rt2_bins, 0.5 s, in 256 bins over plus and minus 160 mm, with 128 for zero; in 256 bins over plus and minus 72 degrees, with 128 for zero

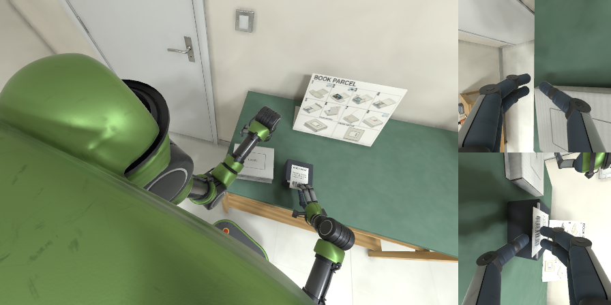R 459 -48 77, 66 67 -34, 24 24 94, 17, tips 0 -18 145, 12 17 146, -12 16 147. L 518 304 95, 0 66 -75, 24 -73 -64, 14, tips 0 16 146, 12 -15 146, -12 -15 147. Base. Camera 83 43 809, 37 32 -87, 65 -76 0

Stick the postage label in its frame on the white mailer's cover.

0 128 129 128 128 128 128 251 128 133 128 128 123 128 128 123 128 128 128 128 128 128 128 227 128 128 128 128 128 128 128 128 128 128 128 128
